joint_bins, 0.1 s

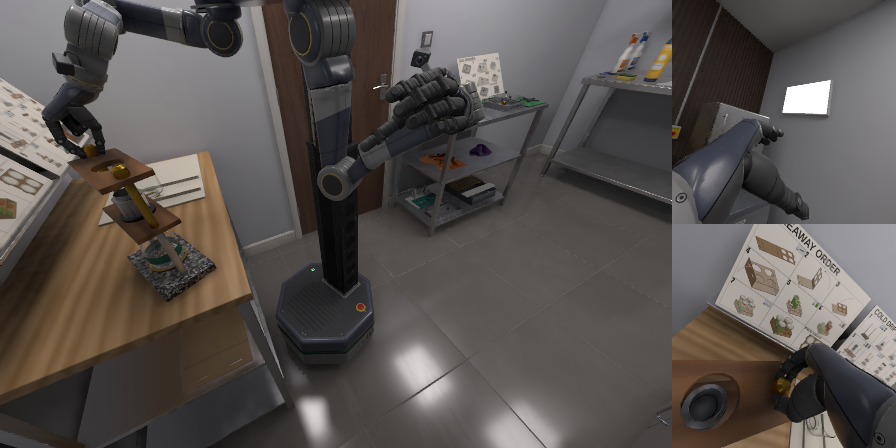R joints 33 102 -95 105 64 -89 102, 502 -137 1179, 0 0 -100, 89 -46 0, 18, tips 14 30 124, 24 63 125, 6 63 125, -11 43 56, -22 41 51. L joints 89 11 19 113 101 -92 -11, 239 477 1281, 92 -28 -26, -38 -63 -67, 96, tips 15 12 123, 21 -106 124, 4 -106 125, -13 -107 122, -28 -104 102. Torso joints 745. Base. Camera 497 667 1385, -53 -58 -62, -71 70 -5

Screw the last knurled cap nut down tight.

113 131 119 110 144 113 160 9 128 128 128 128 128 128 128 128 128 128 128 128 128 128 128 128 127 128 127 128 128 127 255 128 128 128 128 128 128 128 128 128 128 128 128 128 128 128 129 128 128 128
